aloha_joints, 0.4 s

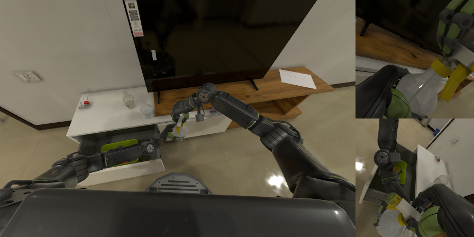R joints 52 25 -62 97 70 -69 -26, 440 3 614, 2 -3 -100, 11 99 -3, 14, tips 16 31 124, 21 61 125, 4 59 125, -13 57 122, -28 58 109. L joints 26 33 -77 84 90 18 31, 440 -6 491, 12 -93 -34, -99 -13 1, 68, tips 14 -5 124, 21 -88 125, 4 -88 125, -13 -87 122, -28 -89 109. Torso joints 181. Base. Camera 93 3 1139, 57 2 -82, 4 -100 0
[0.461, 0.574, -1.352, 1.460, 1.572, 0.306, 0.539, 0.71, 0.014, -0.005, 0.124, 0.021, -0.088, 0.125, 0.004, -0.088, 0.125, -0.013, -0.087, 0.122, -0.028, -0.089, 0.109, 0.903, 0.435, -1.078, 1.686, 1.226, -1.205, -0.450, 0.14, 0.016, 0.031, 0.124, 0.021, 0.061, 0.125, 0.004, 0.059, 0.125, -0.013, 0.057, 0.122, -0.028, 0.058, 0.109, 0.181, 0.000, 0.000, 0.000]

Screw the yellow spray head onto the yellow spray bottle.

[0.460, 0.573, -1.351, 1.459, 1.571, 0.310, 0.538, 0.56, 0.016, -0.030, 0.122, 0.021, -0.075, 0.125, 0.004, -0.081, 0.124, -0.013, -0.084, 0.122, -0.027, -0.090, 0.109, 0.709, 0.358, -1.007, 1.928, 0.481, -1.425, 0.551, 0.00, 0.016, 0.056, 0.115, 0.020, 0.047, 0.120, 0.005, 0.049, 0.120, -0.012, 0.053, 0.121, -0.028, 0.058, 0.109, 0.182, 0.000, 0.000, 0.000]
